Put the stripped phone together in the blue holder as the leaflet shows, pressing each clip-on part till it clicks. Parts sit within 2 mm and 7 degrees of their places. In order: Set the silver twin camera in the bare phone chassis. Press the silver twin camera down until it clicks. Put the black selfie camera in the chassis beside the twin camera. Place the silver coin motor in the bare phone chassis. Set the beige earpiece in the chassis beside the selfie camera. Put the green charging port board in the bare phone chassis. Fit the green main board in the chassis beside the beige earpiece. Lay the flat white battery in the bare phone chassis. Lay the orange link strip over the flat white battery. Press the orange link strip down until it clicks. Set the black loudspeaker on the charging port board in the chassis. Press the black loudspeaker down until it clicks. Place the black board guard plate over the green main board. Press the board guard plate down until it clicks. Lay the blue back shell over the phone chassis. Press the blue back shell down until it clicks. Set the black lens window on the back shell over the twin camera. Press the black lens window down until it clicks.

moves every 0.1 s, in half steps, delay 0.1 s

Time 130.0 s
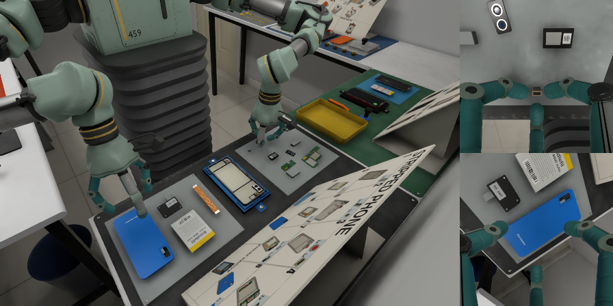C544 R447610319517595473466480408079t500452646i541524646m459524646e369561317 L526629389500600500463500407021t500519633i516490633m484491633e562559448

L500504503
hold
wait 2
Lt500494499i496503500m504502500
hold
Lt500495500i496503500m504502500
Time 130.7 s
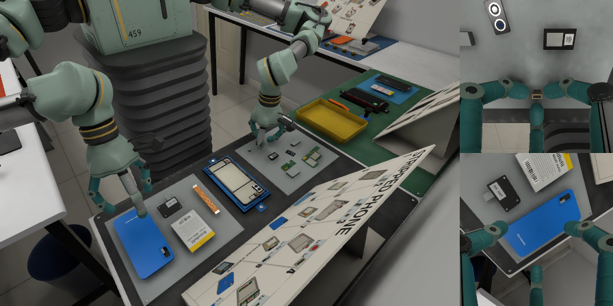C544 R447610319517595473466480408079t500452646i541524646m459524646e369561317 L526630389500600500463500407019t500517633i516491633m484491633e562560448

Lt500496500i496503500m504502500
Lt500496500i496502500m504502500
Lt500496500i495502500m504502500
Lt500496500i495502500m505502500
Lt500499499i497502498m503502498
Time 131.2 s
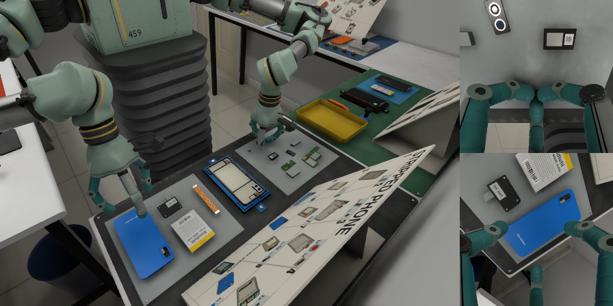C544 R447610319517595473466480408079t500452646i541524646m459524646e369561317 L526630389500600500463500407006t500510633i510494633m489494633e562560448

Lt500499498
Li497502496
Lm503501497
hold
hold
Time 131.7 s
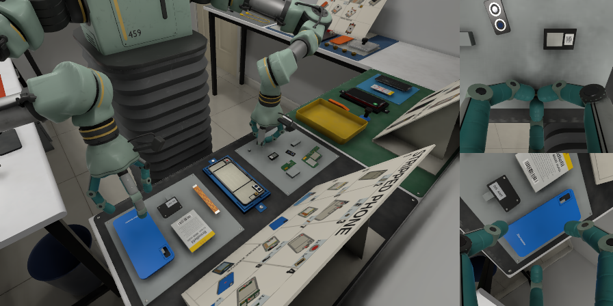C544 R447610319517595473466480408079t500452646i541524646m459524646e369561317 L526630389500600500463500407006t500510633i510495633m490494633e562560448

L498492501
L498486501
L498478501
L498474501497500500500
L497472490488500495500
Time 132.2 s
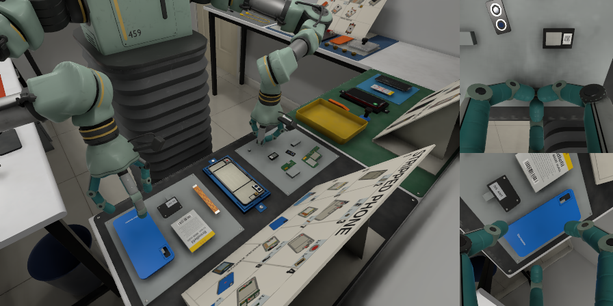C544 R447610319517595473466480408079t500452646i541524646m459524646e369561317 L526628389500600500463500407006t500510633i510494633m489494633e562559448

L493474475477500488500
L485478447472500484500
L478480422469500484500
L473484403470500488500
L472486393472500492500
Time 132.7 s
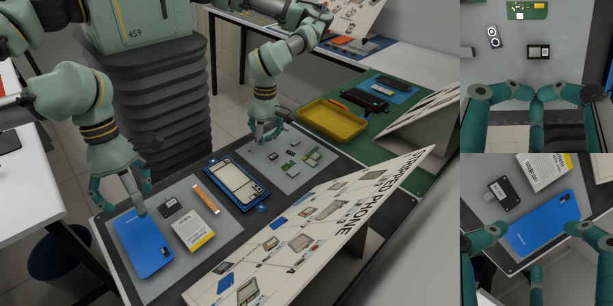C544 R447610319517595473466480408079t500452646i541524646m459524646e369561317 L524624381508599486463490408006t500510633i510494633m489494633e562559445

L473488391478500495500
L473492388486502499500
L473494388498502504500
L474498387509502508500e443504399
L476500388519500510500e430500389
